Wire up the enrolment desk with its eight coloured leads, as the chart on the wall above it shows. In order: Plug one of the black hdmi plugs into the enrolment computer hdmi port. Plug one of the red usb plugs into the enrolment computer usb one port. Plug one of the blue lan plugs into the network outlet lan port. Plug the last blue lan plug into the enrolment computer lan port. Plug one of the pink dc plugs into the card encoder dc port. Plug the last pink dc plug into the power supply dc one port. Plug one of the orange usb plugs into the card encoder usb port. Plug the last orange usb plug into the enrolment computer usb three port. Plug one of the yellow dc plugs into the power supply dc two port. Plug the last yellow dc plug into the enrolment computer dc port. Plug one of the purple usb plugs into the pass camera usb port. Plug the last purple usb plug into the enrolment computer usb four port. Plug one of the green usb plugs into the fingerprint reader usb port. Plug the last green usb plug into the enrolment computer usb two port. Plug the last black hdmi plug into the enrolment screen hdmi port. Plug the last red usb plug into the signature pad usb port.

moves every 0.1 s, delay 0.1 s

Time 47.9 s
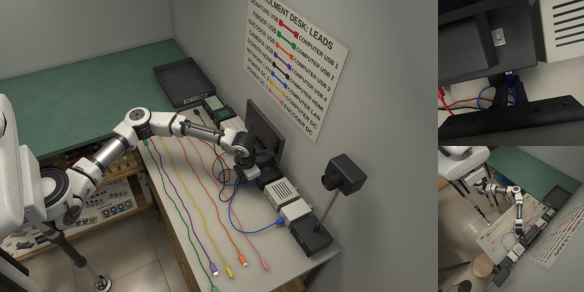C549 R530734417515598508544500410014e435681440

R507501504
R508501504
R508501504
hold
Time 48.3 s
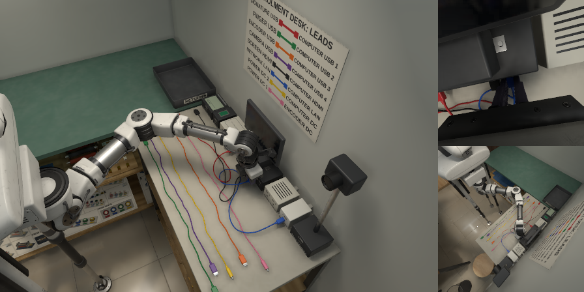C549 R532734418514599508544501410014e437681439

R501501501
R499501500
R498501500
hold
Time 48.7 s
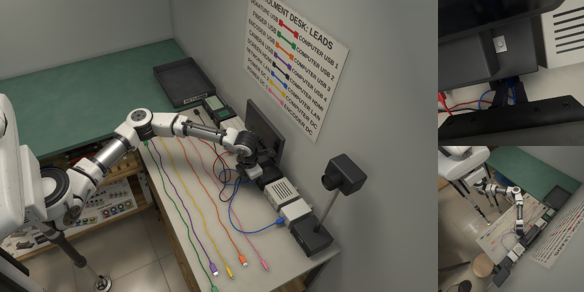C549 R532734418516598508544500410014e436682439

hold
R499500499500500501510
R498500499500499501507
hold
R498501500500500501500
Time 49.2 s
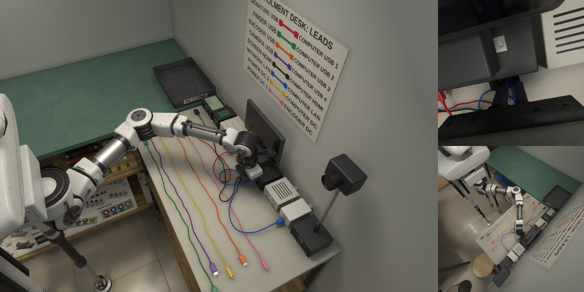C549 R531734418516598509545501411021e436682439

hold
R500500500
R498494499e499493500
R495485499e496488501
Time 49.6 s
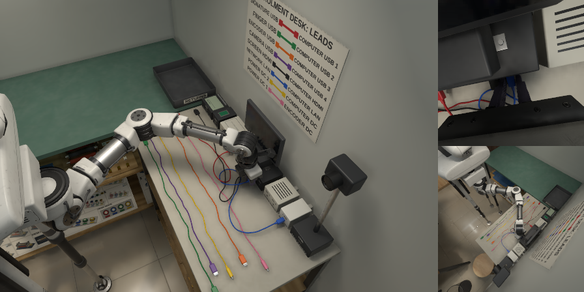C549 R531734418515598508545501411021e436682439

R488478504500497500495
R479476511500493500500
R473480519499488500500
R470489524499484500500
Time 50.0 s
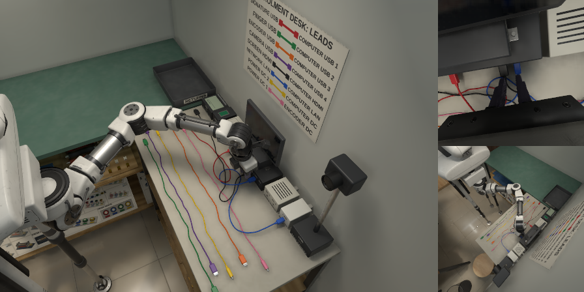C549 R525725421515598510551501414021e431677441

R468496528500481500500e471493512
R468499530500481500500e470494511
R469500530500481501500e472495509
R470501531500481501500
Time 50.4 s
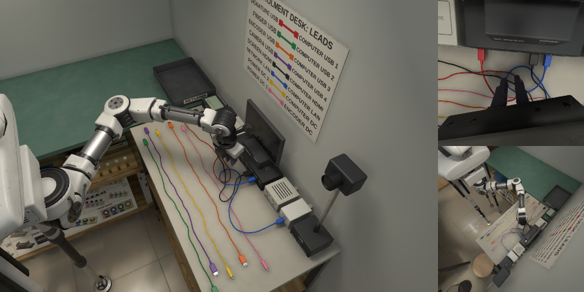C549 R511723433512598513573500431016e418674447

R471500532500480500500
R472500533500480500500
R473500533500481500500e477497504
R473500533500481500500e478495503
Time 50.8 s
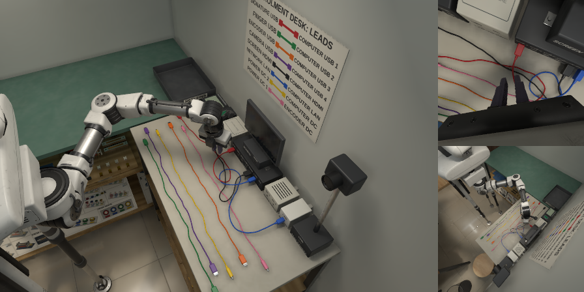C549 R498723449507598516591500459016e404673451

R473500533500481500500
R473500533500481500500
R473501533500480500500
R472502533500480500500e481499501
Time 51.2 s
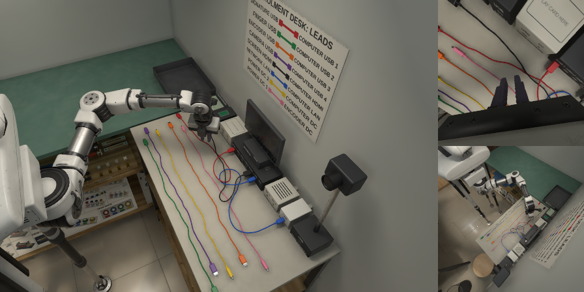C549 R487723462503598517599500483016e396673452

R471504532500481500500e481499501
R471505531500481500500e481499500
R471507531500481500500
R471508530500481501500
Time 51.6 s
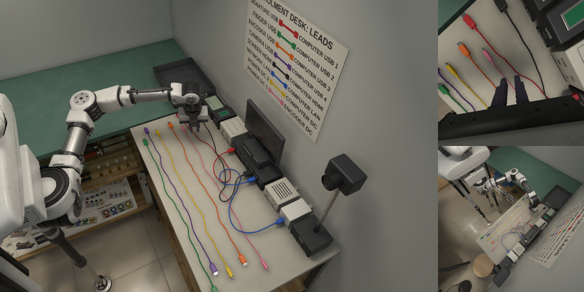C549 R474726477498598517599500516016e386674452

R474508526500481501500
R479507520500482500500
R485505514500485500500
R491502508500491500500
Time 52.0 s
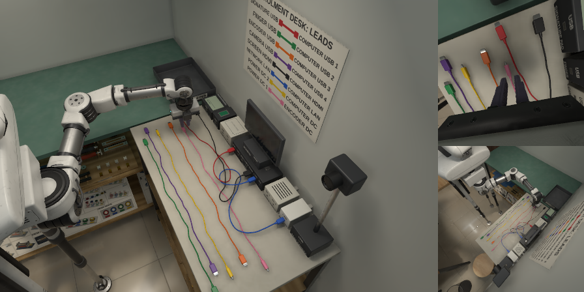C549 R465728486493599516592500539016e382676452

R496501504500496500500e499498500
Re498496499
hold
hold
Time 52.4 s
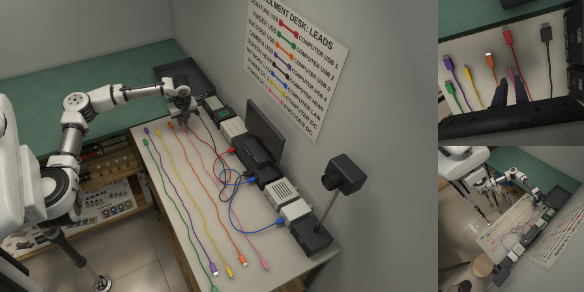C549 R463729488492599515590500544016e381675452

hold
hold
R500506500
R500511500
R500514500
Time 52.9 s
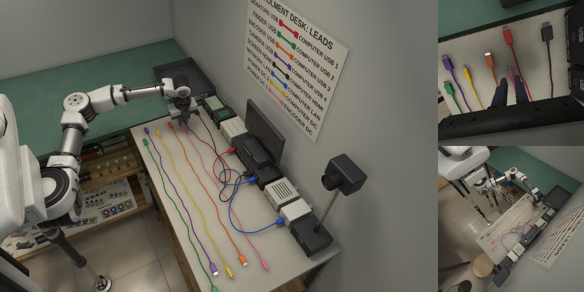C549 R463731488492599515590500544016e381676452

R500513501501500500500
R499513501
R499513500
R500511500
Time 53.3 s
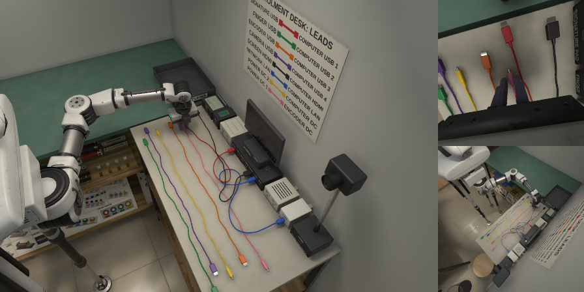C549 R463737488492598516590500544016e381680453

R500507500
hold
R500501500
R500501500500500500484
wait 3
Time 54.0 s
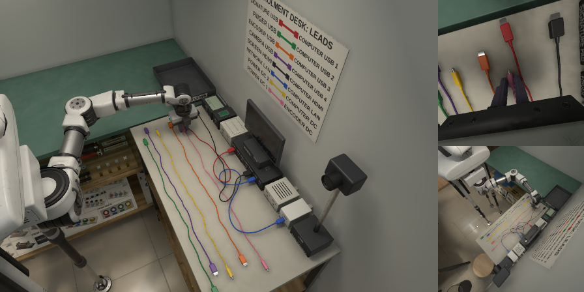C549 R463739488492598516590500544016e381681453

hold
hold
hold
hold
R501493499
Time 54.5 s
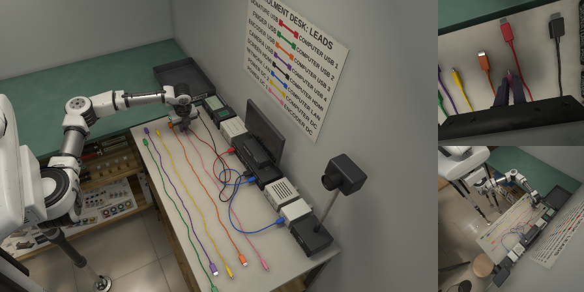C549 R463739488492598516590500544010e381681453

R502484498500502500500
R503479495500508500500e498486498
R504480492500513500500
R506485488500516500500
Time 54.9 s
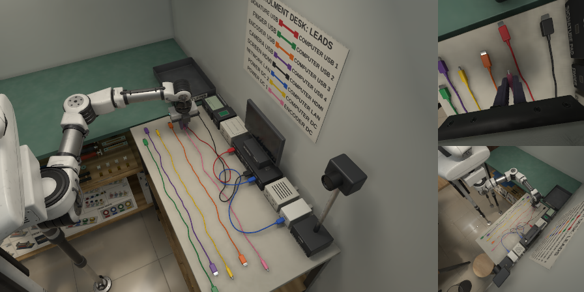C549 R464732486493598517593500537010e381677453

R508489485500518500500
R510492483500519500500
R511495481499519500500
R513498482499518500500e503498500
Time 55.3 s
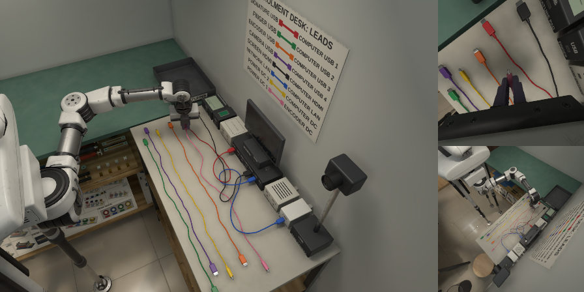C549 R468727478499598518600500507010e380675452

R515498483500518500500
R517498485500519500500
R518499487500519500500
R520499490500519500500
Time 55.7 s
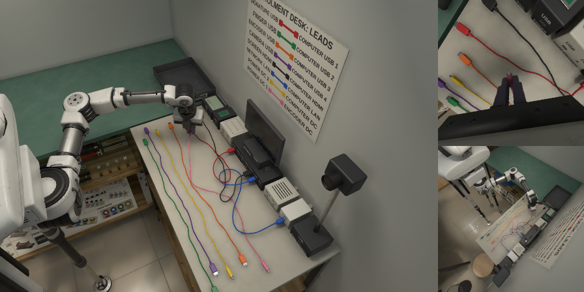C549 R474727473503598517599500483010e382675452

R521499492500519500500e512499500
R521499493500519500500
R521499494500519500500
R522499495500519499500
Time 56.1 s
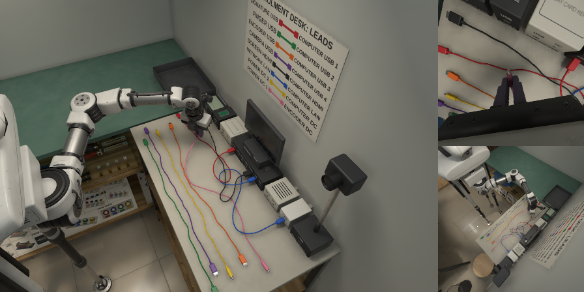C549 R484726469508598515588500452010e389676453

R522500497501518499500
R523501496501518500500
R522502496500519500500e517501499
R521506497500519500500
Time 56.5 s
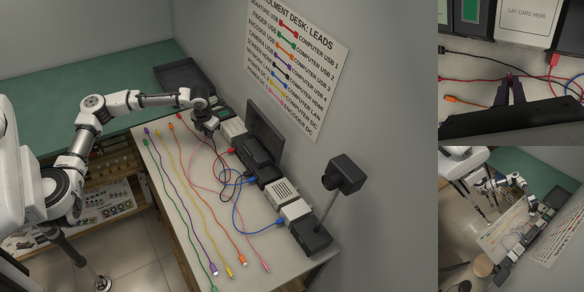C549 R493726467512598513574500432010e395678452

R518510499500518500500
R514515500500518500500
R510516501500517499500
R505512501500511499500
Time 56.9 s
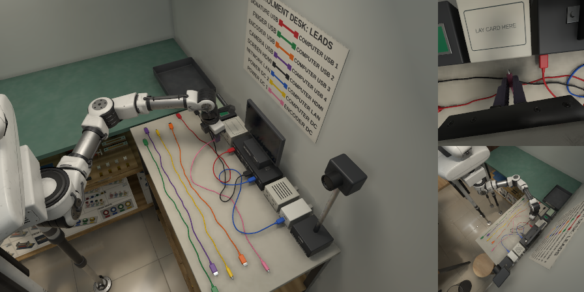C549 R500731466515598509552500415010e401681452

R502506501501506500500
hold
R501501500500501500500
hold
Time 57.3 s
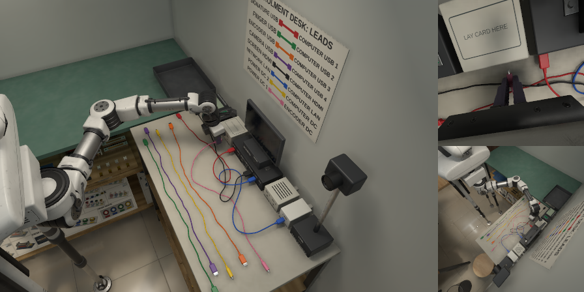C549 R501734467516598508545500410010e402683452

hold
hold
R503500497
R506500495
R508500497
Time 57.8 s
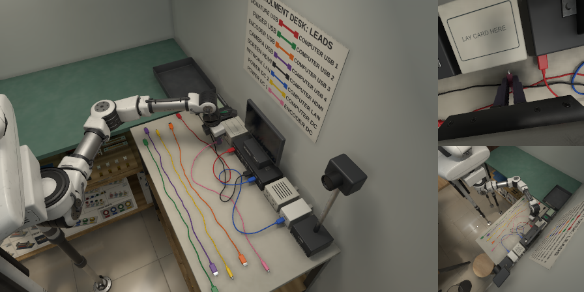C549 R502734466516598508544500410010e403684452

R508500501
R508500503e508496498
R507500503
R506500503
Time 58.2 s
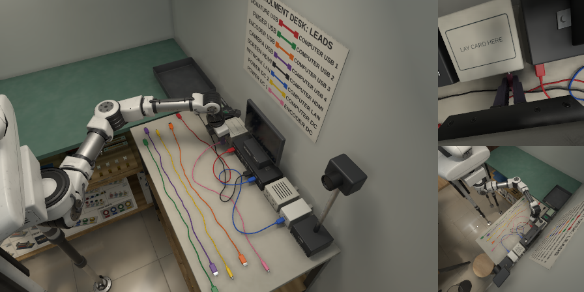C549 R505734466516598508544500410010e406683451

R507500503
R508500504
R508501504
R508501504
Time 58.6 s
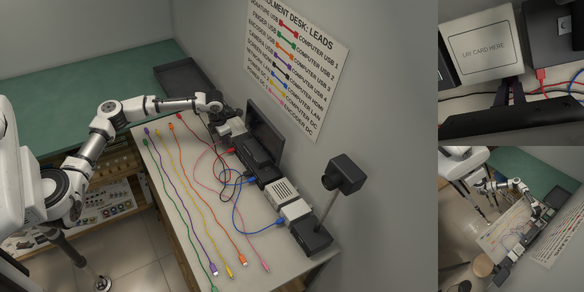C549 R507734467515599508544500410010e409683451

hold
R502501501
R500501499
R499501499500500499500
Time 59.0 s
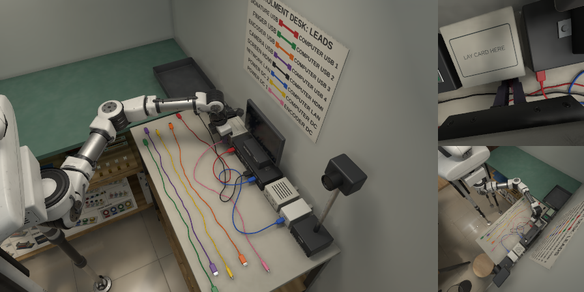C549 R507734467515598508544500410010e409683451

hold
hold
R499500499500500500510
hold
hold
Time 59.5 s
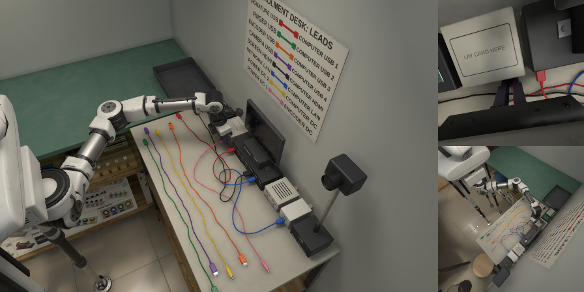C549 R507734467516598508545500410010e408683451

R499500499499500501500
hold
hold
R499495498
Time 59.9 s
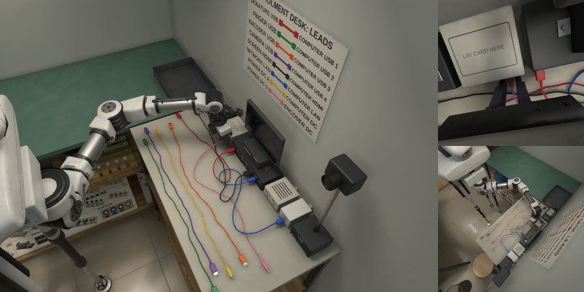C549 R507734467516598508545500411020e408683451

R497486496
R497478487500502500500
R500475473500506500500e497484499
R504481460500511500500
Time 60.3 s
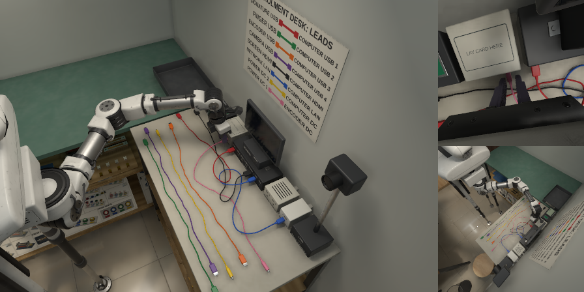C549 R506729465516598507544500410020e407681451

R509490452500514500500
R512498448500516500500
R512500448500517500500e513500497
R512500448500517500500e518496495
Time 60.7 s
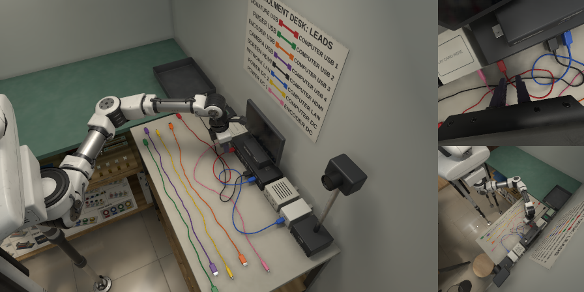C549 R509723445517598505525500403020e409678450

R513500448499517501500e520499494
R515501447499517501500e525501492
R516500448500517500500e526502491
R516500449500517500500e528501489
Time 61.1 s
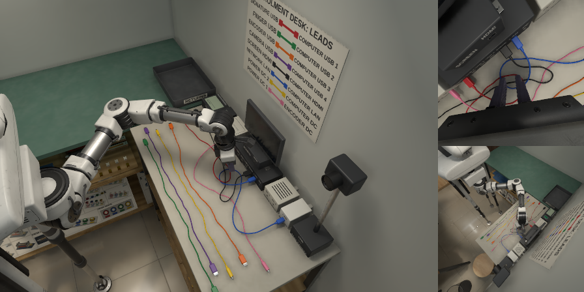C549 R514724422517599500500500400020e418677447

R517500449500517500500e529500487
R517500449500517500500e530499485
R517500449499517500500e529499484
R517500449499517500500
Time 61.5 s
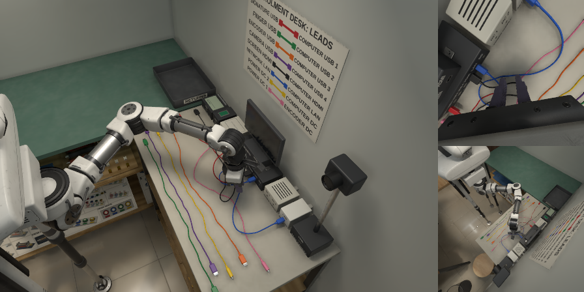C549 R521723400517599496474501403020e431677442

R517500449500517499500
R516501449500517499500
R515502449500517500500e531502475
R514505449500517500500e530500473
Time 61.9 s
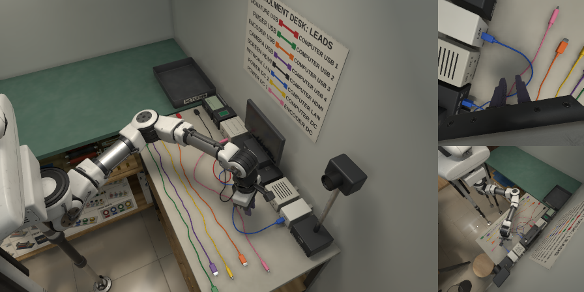C549 R529724375515598491448500415020e448679430

R514507449500517500500e528502472
R513507451500517500500e527505471
R512507453500517499500e526506470
R510507459500516499500e521505473
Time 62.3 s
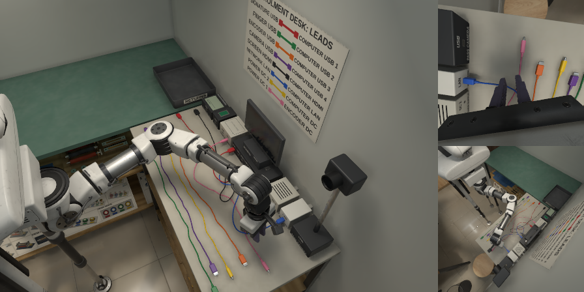C549 R534726353512599488428500431020e460680417

R507506468500515500500e515503478
R505503479499513500500
R503501489499508499500
R501501496500504500500
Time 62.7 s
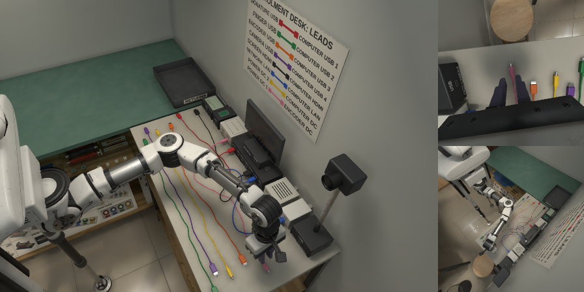C549 R537729342509599486416500446020e465681410

R500500498
R500500499
hold
R500500500
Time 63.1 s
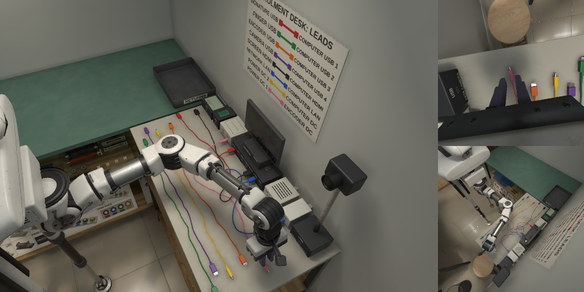C549 R537729340508599485414500449020e465681409

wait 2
R500506500
R501511500500501499500
R501514500
R500514500500501500500
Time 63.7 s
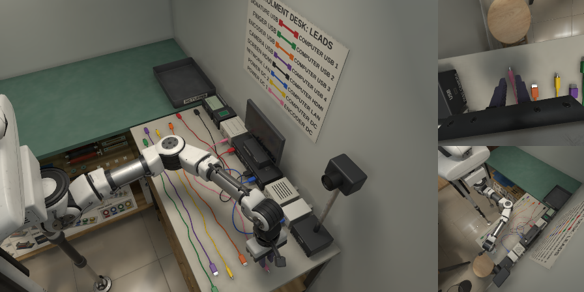C549 R538732340509598485413501450020e465684409

R500514500
R500513500500501500500
R500510500
R500507500
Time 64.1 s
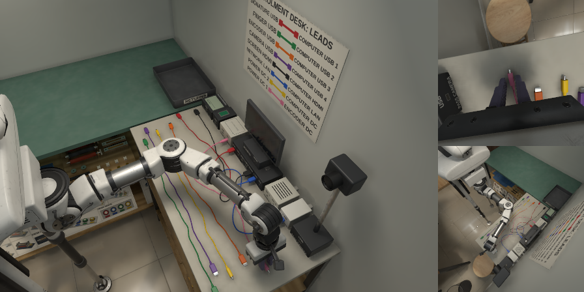C549 R538737340509598485413500451020e465686409

hold
hold
R500501500500500500480
hold
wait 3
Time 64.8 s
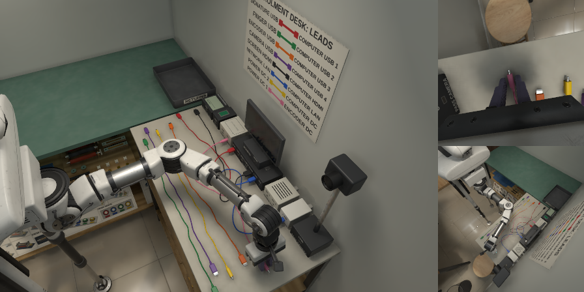C549 R537739340509598485413500451016e465687409

hold
hold
hold
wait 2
R500491501500499500500e498492502
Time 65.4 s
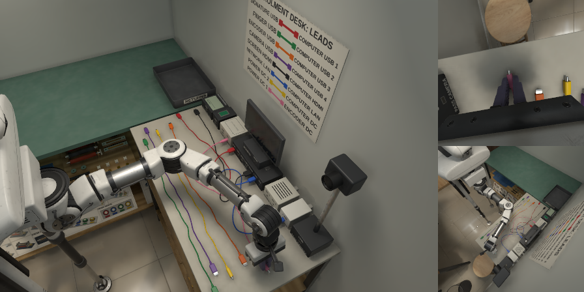C549 R537739340509598485413500451010e465687409

R498481503500497500500e498488503
R494476507500493500500e494487508
R489480513500488500500e490488514
R485486518500485500500e485491520
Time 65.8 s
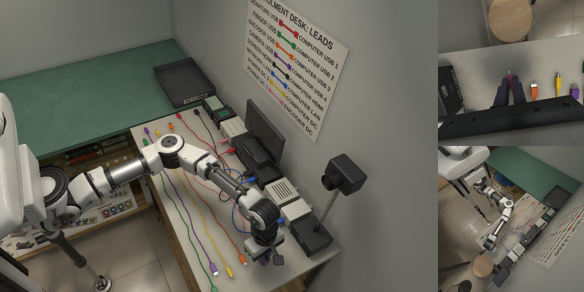C549 R536731342510598486417500445010e464683411

R482491521500483500500e483492522
R481496522500482501500e482495522
R482497523500482501500e480494522
R484498525500482501500
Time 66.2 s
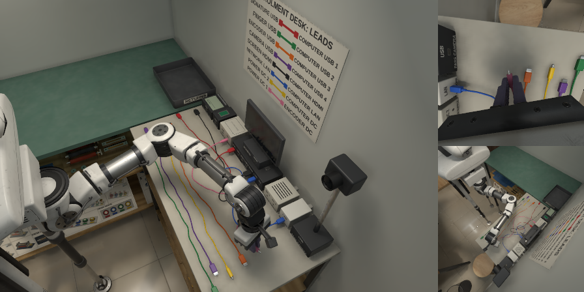C549 R528728352514598489434500425010e457680420

R486498527500482501500
R490498528500482500500
R493499529500482500500
R498499530500481500500e486496512
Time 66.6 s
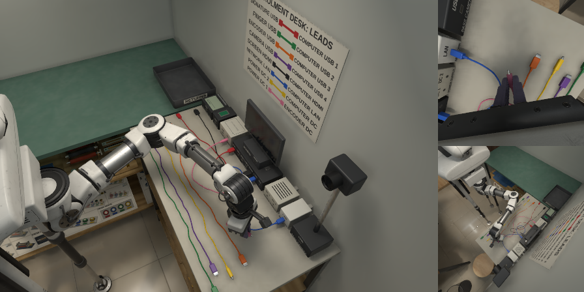C549 R523727365516598493460500408010e447678430

R502499531500482500500e487494510
R506499530500482500500e490494507
R508500529500482501500
R510499529500482500500
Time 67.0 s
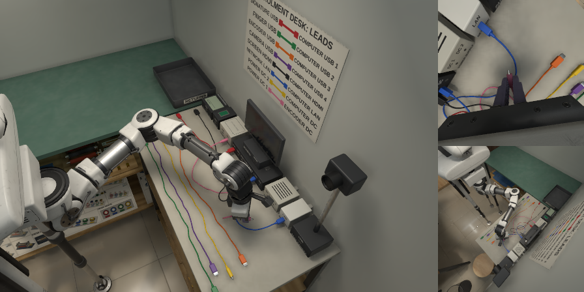C549 R524726376517598497483500401010e443677433

R510499529500482500500
R511500529501482500500
R512501528501482500500
R512505526500482500500e501498499
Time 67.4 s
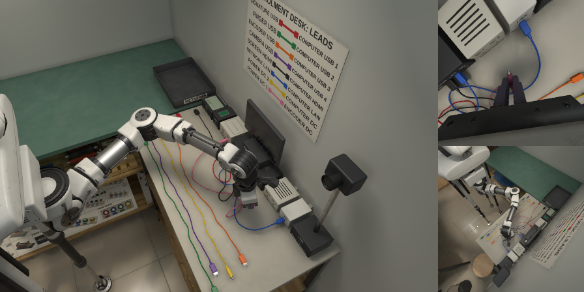C549 R529726389517599502510500401010e442676434

R511509524500482500500
R510514518500482499500
R508517511500484499500
R505514505501489500500
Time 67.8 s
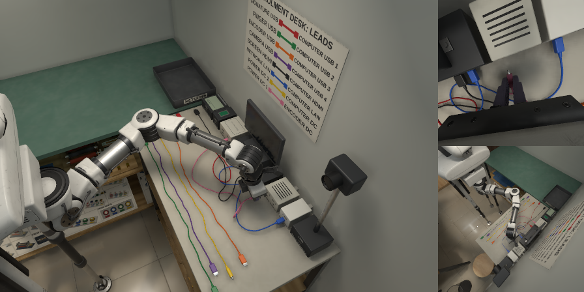C549 R534731398516598506537500407010e443677434

R502508501501494500500
R500503501500497500500
hold
R500500500
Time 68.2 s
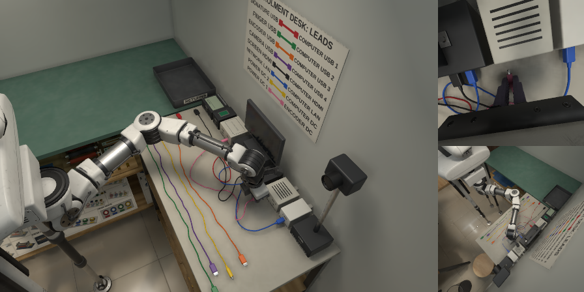C549 R535734399516598508545500411010e444679433

hold
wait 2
R504500498
R507499495
R509499497
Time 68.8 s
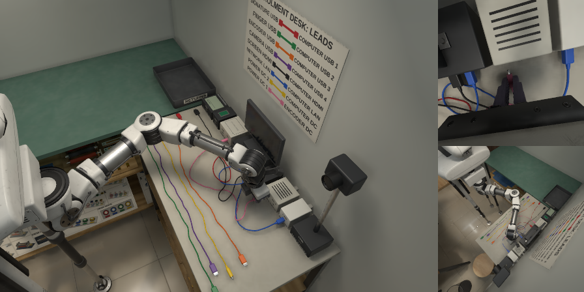C549 R536734397515599508545500411010e446679432

R509500501
R508500503500500499500
R507500503
R506500503
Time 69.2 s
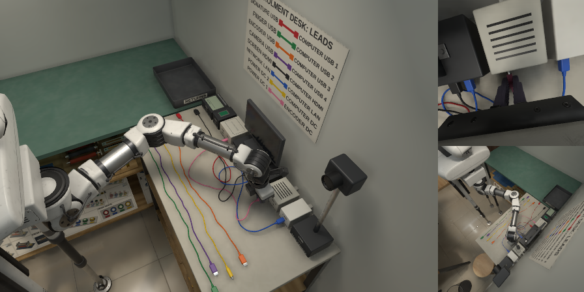C549 R540734398516598508545500411010e448680430

R507499503e505498496
R508500503e504496496
R509500504
R508500504
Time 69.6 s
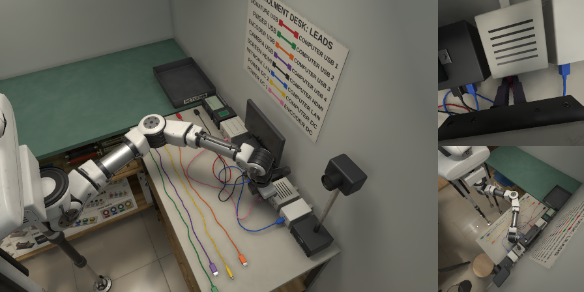C549 R541734399514599508545500411010e449679429

hold
R502500500
R500500499
R499500499
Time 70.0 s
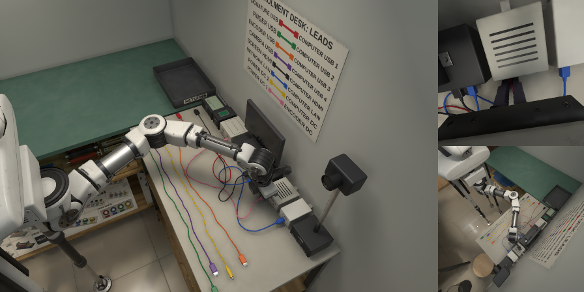C549 R542734399515599508545500411010e449679429

hold
hold
R499499499500500500510
hold
hold
